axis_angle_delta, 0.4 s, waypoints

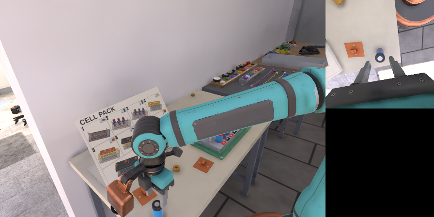R 429 344 103, 0 -1 -100, -100 1 0, 52. Base. Camera 135 597 605, 62 -64 -46, -73 -68 -5

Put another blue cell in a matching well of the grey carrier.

position: 0.0 0.0 -4.3
base: 0.0 0.0 0.0
